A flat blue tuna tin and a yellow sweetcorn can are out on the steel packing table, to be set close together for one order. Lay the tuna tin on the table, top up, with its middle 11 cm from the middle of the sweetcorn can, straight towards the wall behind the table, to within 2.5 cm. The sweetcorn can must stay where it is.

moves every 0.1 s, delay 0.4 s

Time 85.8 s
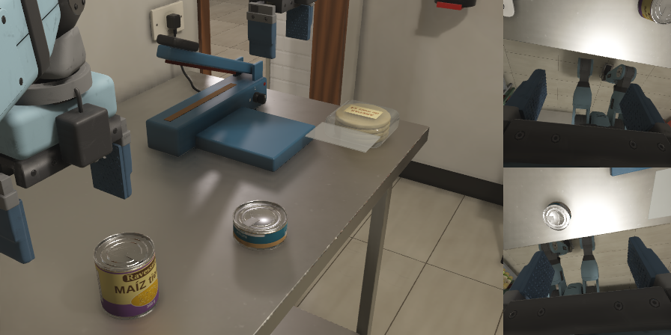C530 R512563456500600500553500585094e607530487 L464566348500600500553500585094e459534249

hold
R500504497500501500500
R499510492500503500500
R497518485500506500500
R496527478500509500500
R496534473500512500500
R496537471500515500500
R496539471500516500500e484511496
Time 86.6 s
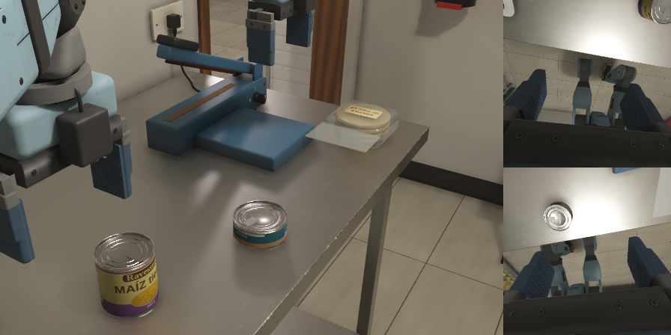C530 R512566454500600500556500583094e606531487 L464566348500600500553500585094e459534249

R496540472500517500500e483510495
R496541475500517500500e483514495
R496543477499517500500e484516495
R497543480499515500500
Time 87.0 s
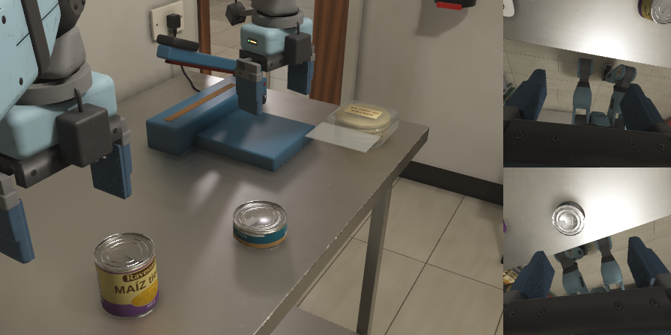C530 R510582442500600500572500570094e600536486 L464566348500600500553500585094e459534249

R498541483500513500500
R499534489500510500500
R499525493500506500500
R499514497
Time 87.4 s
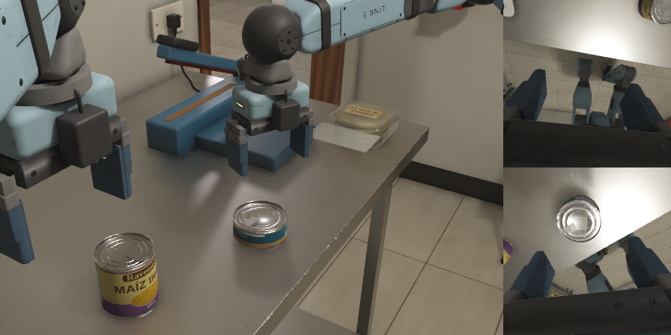C530 R508601431500600500587500549094e593541484 L464566348500600500553500585094e459534249

hold
hold
hold
hold
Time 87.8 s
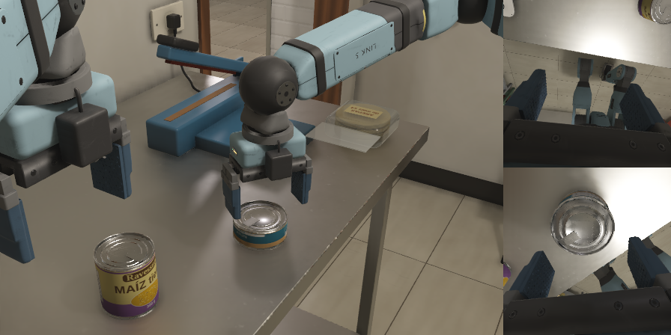C530 R507614426501600500593499538094e588548482 L464566348500600500553500585094e459534249

R498505506500501501500
R495511511
R495520511
R495527508
R497524504
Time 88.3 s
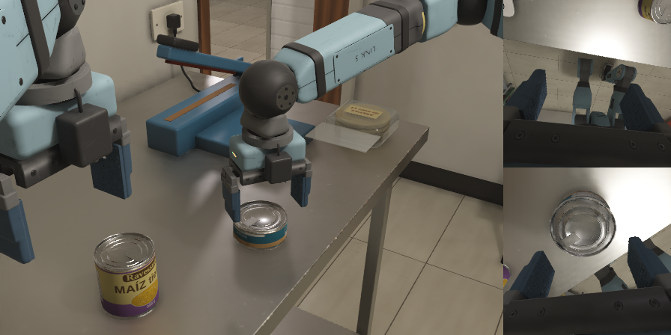C530 R507615426500600500593500538094e588549482 L464566348500600500553500585094e459534249

R499518501
R500509500
hold
hold
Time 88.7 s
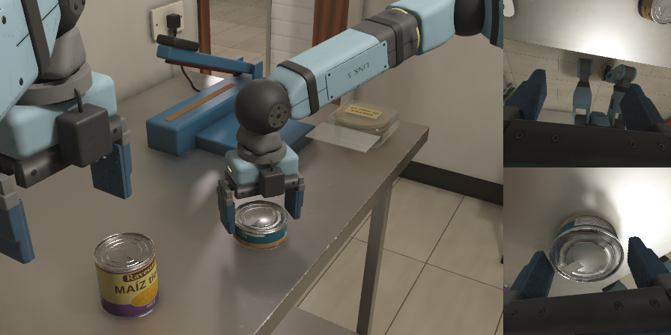C530 R505624431500600500593500537094e588554482 L464566348500600500553500585094e459534249

R500500500500500500460
R500500500500500500460
R500500500500500500460
R500500500500500500460
R500500500500500500490
R500500500500500500490
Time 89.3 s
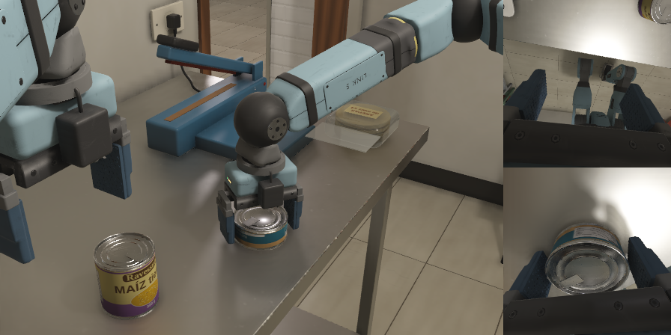C530 R505628431500600500593500537094e587556482 L464566348500600500553500585094e459534249

R500500500500500500490
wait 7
R497492501
R492483504500502500500e497489498
R479478508500507500500e490487494
R465478511500512500500
R455482510500515500500
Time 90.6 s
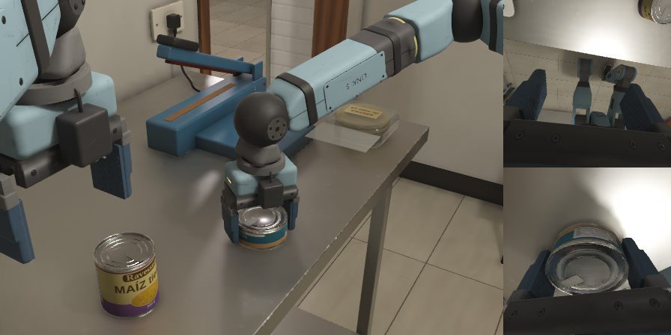C530 R505628431500600500593500537081e587556482 L464566348500600500553500585094e459534249

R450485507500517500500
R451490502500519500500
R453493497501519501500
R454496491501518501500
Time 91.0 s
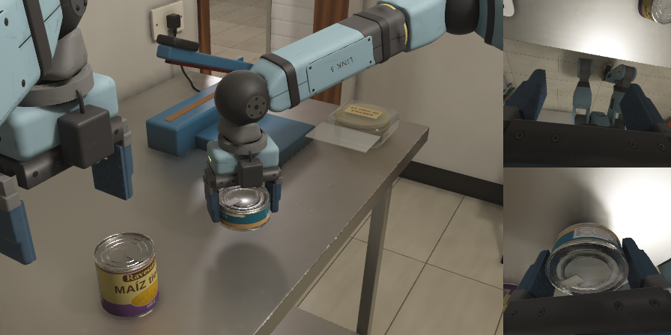C530 R496620434500600500596500527081e583552479 L464566348500600500553500585094e459535249

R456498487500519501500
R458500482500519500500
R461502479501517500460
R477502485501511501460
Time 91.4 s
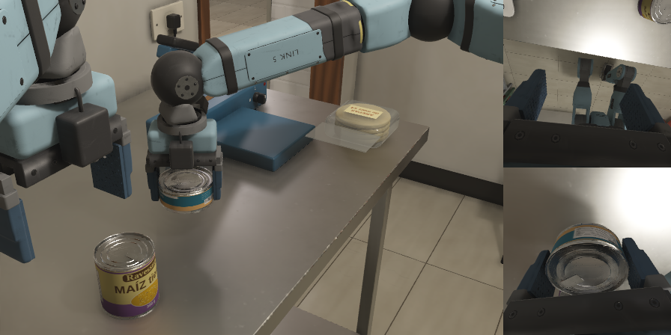C530 R474615436500600500600500500081e568552468 L464566348500600500553500585094e459535249

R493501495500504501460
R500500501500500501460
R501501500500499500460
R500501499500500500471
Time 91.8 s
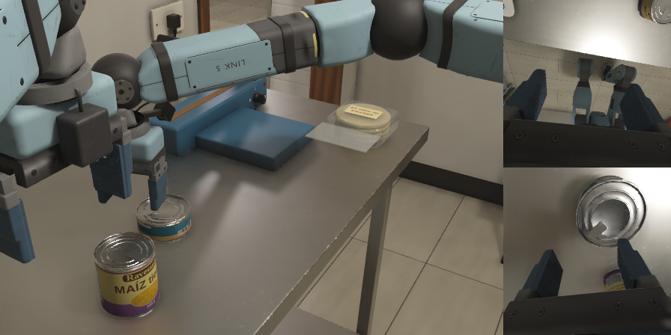C530 R456614429501600500596499472071e552555452 L464566348500600500553500585094e459535249

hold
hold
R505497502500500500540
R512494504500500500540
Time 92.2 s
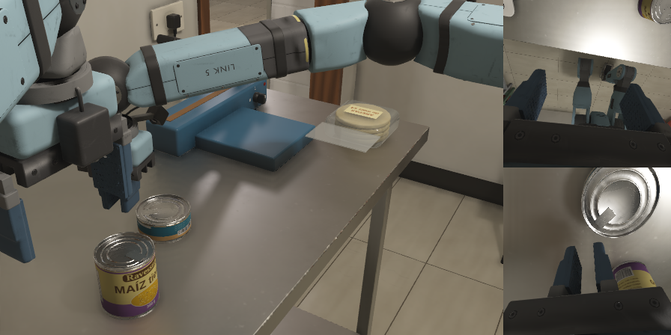C530 R454614428500600500595500470008e551555450 L464566348500600500553500585094e459535249

R520494507500500500540
R526497509500500500540
R522502508500500500540
R515505505500500500539
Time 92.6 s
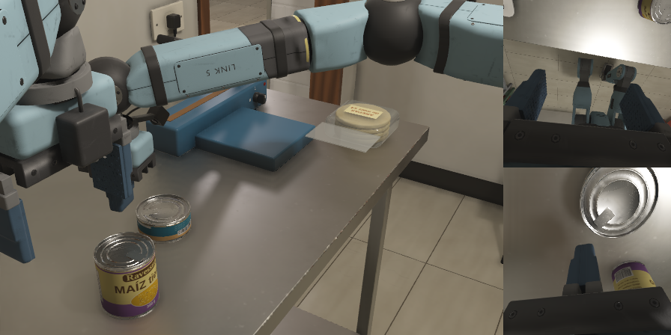C530 R455614428500600500595500469000e551555451 L464566348500600500553500585094e459535249

R507504502
R502502501500500499500
hold
hold
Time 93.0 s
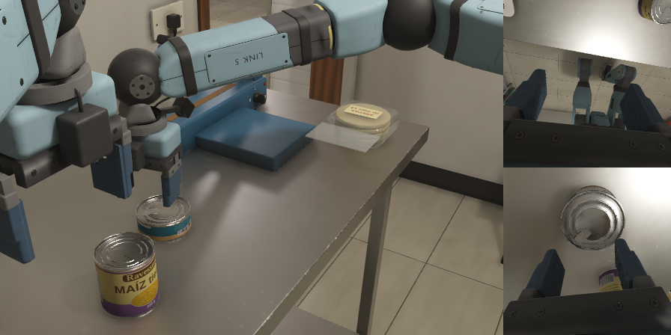C530 R464613431499600500595501469075e559552460 L464566348500600500553500585094e459535249

R502506504
R503513508
R503522508
R502528507
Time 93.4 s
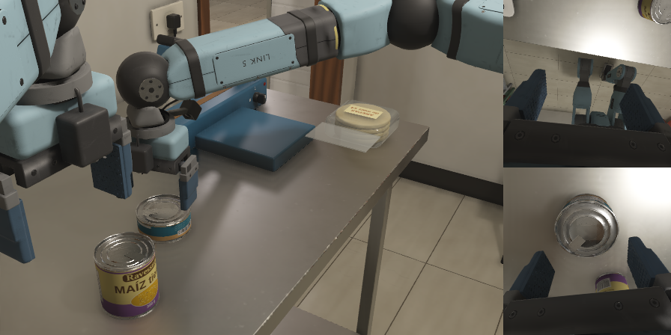C530 R466614431500600500595500469094e560553462 L464566348500600500553500585094e459535249

R501525504
R501518501
R501509499
hold
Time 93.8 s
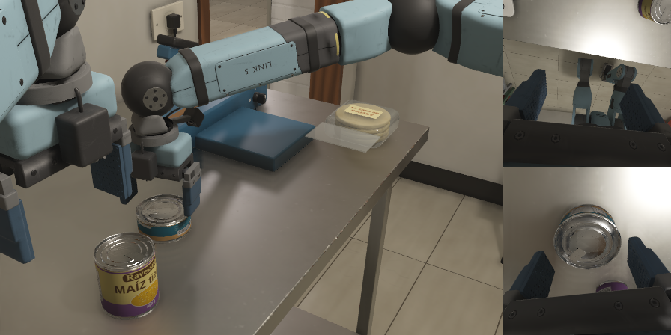C530 R467619434500600500595500469094e561556463 L464566348500600500553500585094e459535249

hold
R500500500500500500460
R500500500500500500460
R500500500500500500460
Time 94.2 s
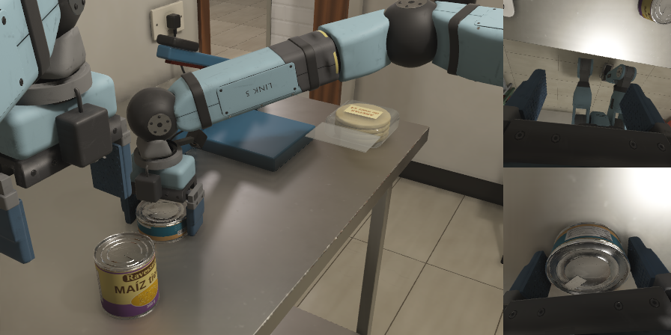C530 R468628435500600500595500469094e561560463 L464566348500600500553500585094e459535249

R500500500500500500490
R500500500500500500490
R500500500500500500490
hold
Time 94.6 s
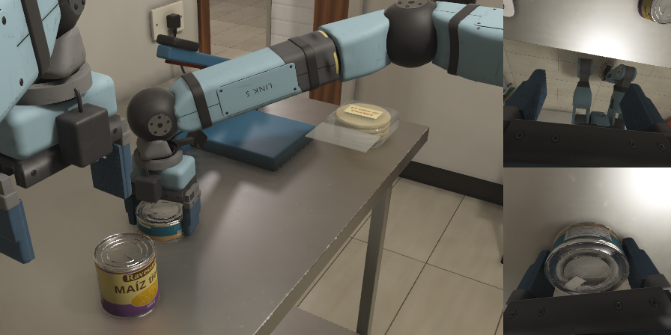C530 R468628435500600500595500469081e561560463 L464566348500600500553500585094e459535249

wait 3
R498492500
R494483499500501500500
R483475496500503501500
R473472491500506500500
R464477483500508500500
R459486476500509500500
R460494469500509501500
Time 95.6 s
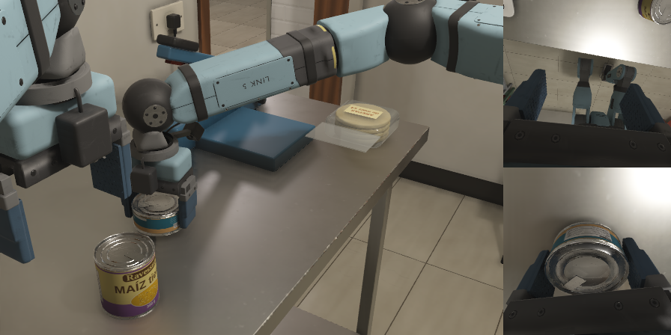C530 R466623435500600500595500468081e561558462 L464566348500600500553500585094e459535249

R465499464501509501500
R472505462501508501500
R480511464500506500500
R489515476500503500500
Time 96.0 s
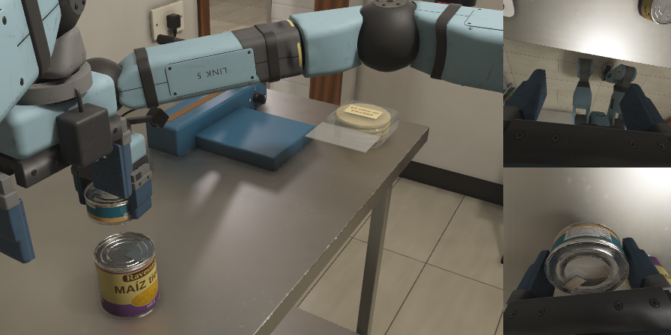C530 R449615427500600499590499456081e549556447 L464566348500600500553500585094e459535249

R495515488
R498509496
hold
hold
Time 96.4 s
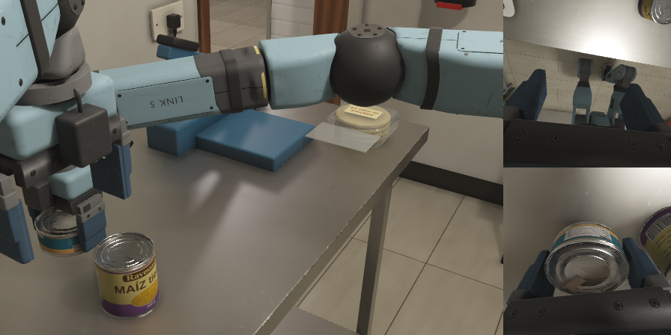C530 R438618411501600499585499447081e538560425 L464566348500600500553500585094e459535249

hold
hold
hold
hold
R501499501
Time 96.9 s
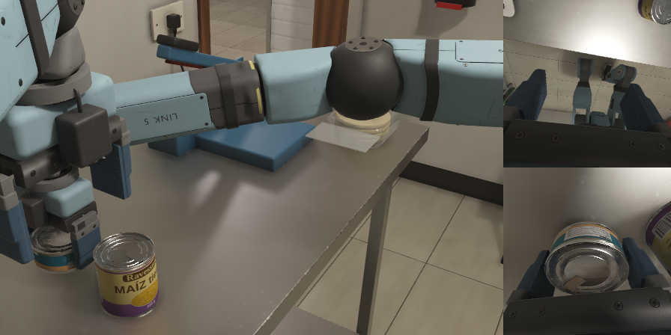C530 R437621409500600500585500447081e536563420 L464566348500600500553500585094e459535249

hold
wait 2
R500505499
R500511499500501500500
R500513499
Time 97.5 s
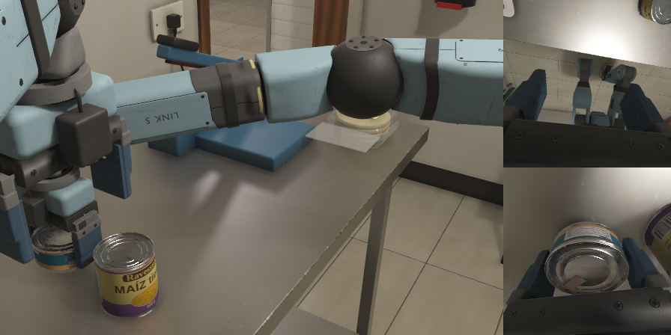C530 R438621410500600500585500447081e536562421 L464566348500600500553500585094e459535249

R500511499
R500508499
R500505499
R500502500
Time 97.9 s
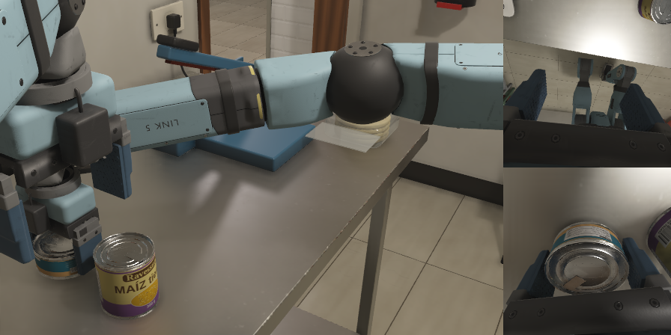C530 R438624409500600500584500446081e536564420 L464566348500600500553500585094e459535249

hold
hold
R500501500500500500513
hold
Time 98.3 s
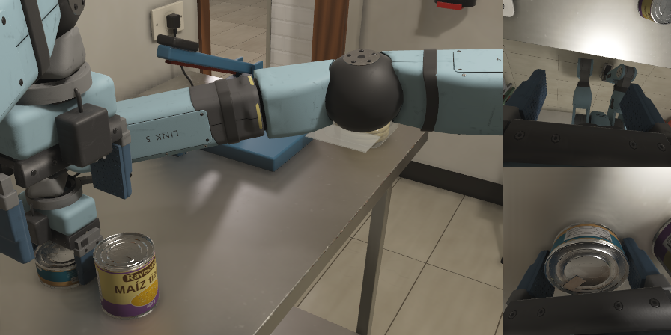C530 R438628409500600500584500446081e536566419 L464566348500600500553500585094e459535249

hold
hold
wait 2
R500495500
R500487500500500501500
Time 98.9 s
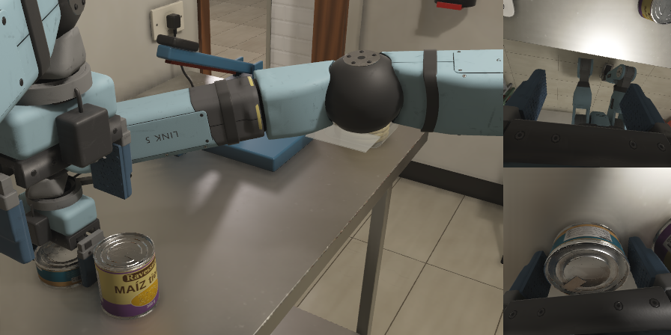C530 R438628409500600500584500446094e536566419 L464566348500600500553500585094e459535249

R500475500
R501463500
R503454499
R505450497
R509451496
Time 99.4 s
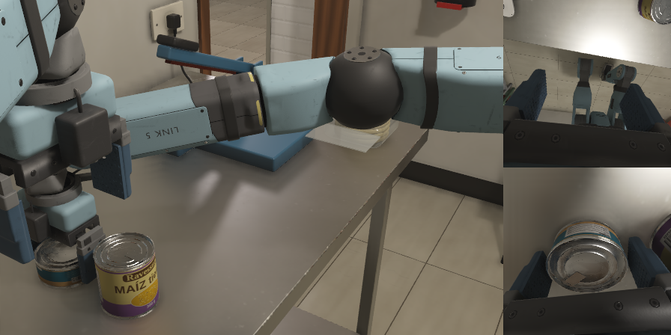C530 R438625409499600500584500446094e536565420 L464566348500600500553500585094e459535249

R515456493
R518467492
R516480492
R511490495
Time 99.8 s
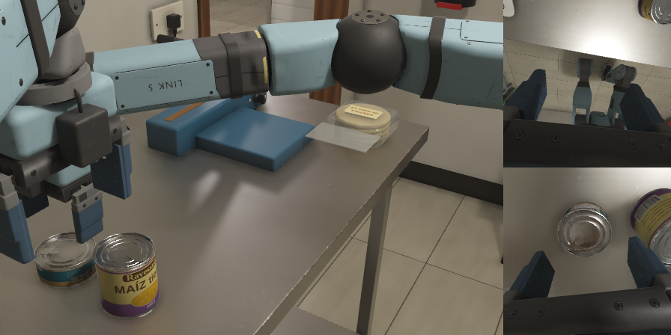C530 R439606408499600500584501446094e538554426 L464566348500600500553500585094e459535249

R504497498
hold
hold
hold
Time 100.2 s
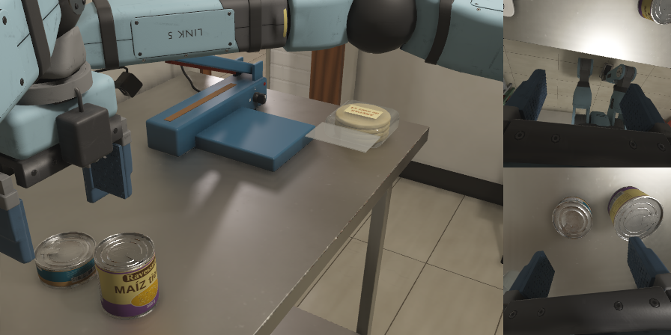C530 R446591405499600500584501446094e542545434 L464566348500600500553500585094e459535249

hold
hold
R499500499
hold
hold
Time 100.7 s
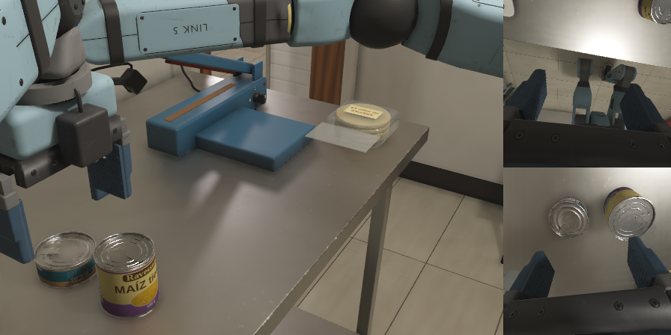C530 R447590404499600500584501446094e543544435 L464566348500600500553500585094e459535249

hold
hold
hold
hold
hold
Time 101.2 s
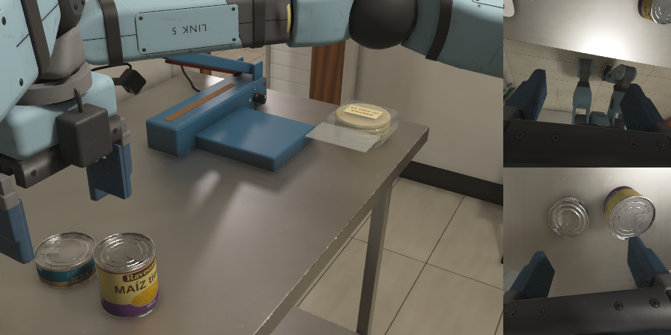C530 R446590404499600500584501446094e542544435 L464566348500600500553500585094e459535249

hold
hold
hold
hold
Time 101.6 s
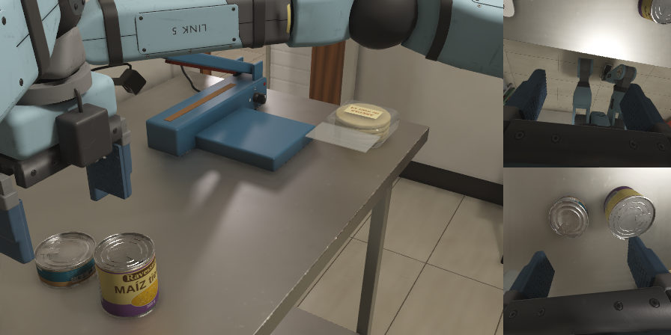C530 R447590404499600500584501446094e542544435 L464566348500600500553500585094e459535249

hold
hold
hold
hold
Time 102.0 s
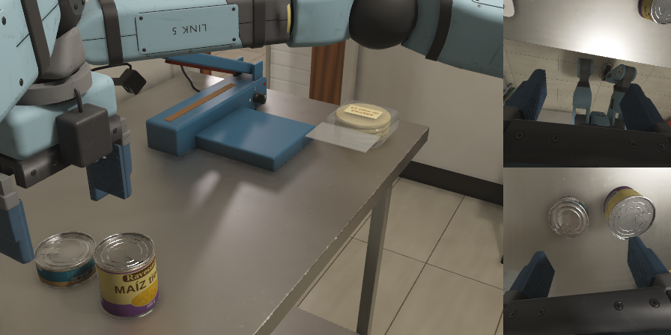C530 R447590404499600500584501446094e542544435 L464566348500600500553500585094e459535249

done
